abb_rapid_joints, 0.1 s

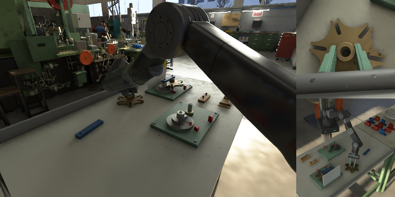R joints -15 74 40 -38 47 -109, 887 62 32, 50 -34 -80, -56 -83 0, 33. Torso joints 476. Base. Camera 171 309 376, 81 -40 -43, -45 -89 -1
MoveAbsJ [-14.9,73.6,39.9,-38.3,47.0,-109.1], vmax, fine, tool0;
g_MoveTo 32.7;
Set_torso [476.1];
Set_base [0.0,0.0,0.0];

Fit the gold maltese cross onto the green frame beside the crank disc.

MoveAbsJ [-15.0,70.8,41.3,-38.9,47.3,-108.3], vmax, fine, tool0;
g_MoveTo 0.0;
Set_base [0.1,0.0,0.0];
